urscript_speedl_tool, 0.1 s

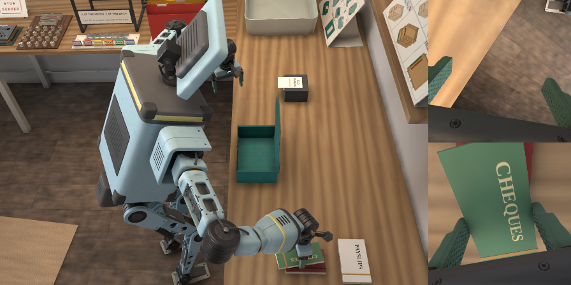R 200 1441 732, 0 100 -1, 14 -1 -99, 74. L -27 1333 1506, 1 100 1, -96 1 -30, 110. Base. Camera 2265, -5 75 66, 100 7 0

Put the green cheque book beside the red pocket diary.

speedl(in_tool([0.066, 0.002, 0.079, 0.00, 0.09, 0.56]), a=5) # right
rq_move(106) # right
speedl(in_tool([0.000, 0.000, 0.000, 0.00, 0.00, 0.00]), a=5) # left
rq_move(1) # left
set_base([0.000, 0.000, 0.00])
